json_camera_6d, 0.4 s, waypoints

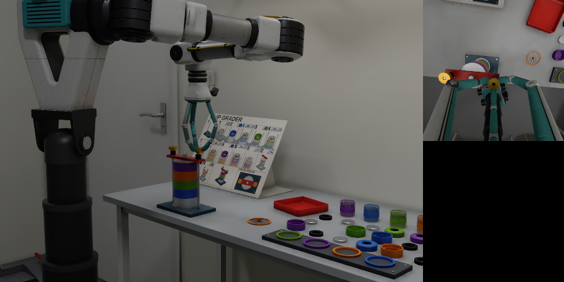R -42 20 1739, 0 99 14, 32 14 -94, 24, tips 0 -18 199, 16 9 199, -16 10 199. Base. Camera 1283, -1 -99 -14
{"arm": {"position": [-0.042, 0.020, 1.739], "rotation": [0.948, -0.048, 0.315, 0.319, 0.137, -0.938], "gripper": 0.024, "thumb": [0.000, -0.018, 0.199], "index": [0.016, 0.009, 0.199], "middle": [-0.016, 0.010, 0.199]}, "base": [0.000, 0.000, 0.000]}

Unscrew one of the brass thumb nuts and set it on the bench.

{"arm": {"position": [-0.037, -0.021, 1.727], "rotation": [0.966, -0.039, 0.257, 0.260, 0.140, -0.955], "gripper": 0.009, "thumb": [0.000, -0.008, 0.196], "index": [0.002, 0.001, 0.194], "middle": [-0.002, 0.002, 0.194]}, "base": [0.000, 0.000, 0.000]}
